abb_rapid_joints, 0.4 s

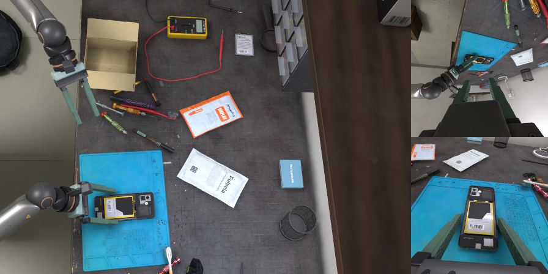R joints 59 44 -63 88 36 -54 -137, 656 -251 21, 76 5 -65, 7 -100 0, 80. L joints 93 23 -82 79 -83 48 -9, 587 -50 189, 37 -70 -61, 88 47 0, 40. Torso joints 199. Camera 652 -666 1574, 16 37 -91, 99 -5 16
T_ROB_R: MoveAbsJ [59.1,44.1,-62.8,88.2,36.4,-54.0,-136.6], vmax, fine, tool0;
T_ROB_R: g_MoveTo 80.0;
T_ROB_L: MoveAbsJ [92.7,23.3,-81.8,78.8,-82.6,47.6,-8.6], vmax, fine, tool0;
T_ROB_L: g_MoveTo 40.0;
Set_torso [199.1];

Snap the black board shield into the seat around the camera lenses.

T_ROB_R: MoveAbsJ [61.5,49.0,-61.0,97.7,39.6,-60.8,-135.3], vmax, fine, tool0;
